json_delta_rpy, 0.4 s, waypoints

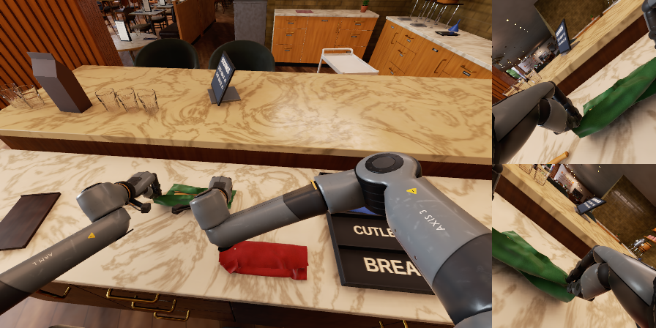R 499 133 92, 20 1 -98, 98 2 20, 0, tips 16 39 124, 24 51 125, 6 51 125, -13 48 121. L 495 351 93, 21 0 -98, -98 -1 -21, 0, tips 15 -43 123, 24 -49 124, 6 -49 125, -13 -48 121. Base. Head 6 46. Camera 131 8 644, 69 7 -72, 10 -100 0

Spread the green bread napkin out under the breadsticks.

{"right": {"position": {"x": -30.3, "y": 2.0, "z": -20.0}, "rotation": {"roll": 0.1, "pitch": -4.9, "yaw": 0.0}, "thumb": {"thumb_x": 4.4, "thumb_y": 27.2, "thumb_z": -11.7}, "index": {"index_x": -1.0, "index_y": -16.1, "index_z": -7.1}, "middle": {"middle_x": 0.0, "middle_y": -8.0, "middle_z": -4.0}, "ring": {"ring_x": -0.5, "ring_y": 0.6, "ring_z": 0.0}}, "left": {"position": {"x": -30.3, "y": 2.0, "z": -20.0}, "rotation": {"roll": 0.4, "pitch": -4.7, "yaw": 0.0}, "thumb": {"thumb_x": 5.1, "thumb_y": -26.1, "thumb_z": -12.3}, "index": {"index_x": -1.0, "index_y": 15.6, "index_z": -6.8}, "middle": {"middle_x": 0.0, "middle_y": 9.6, "middle_z": -5.6}, "ring": {"ring_x": -0.5, "ring_y": -0.6, "ring_z": 0.0}}, "base": {"forward": -0.6, "left": 0.0, "turn_left": 0.0}, "head": {"pan": -0.2, "tilt": 0.0}}
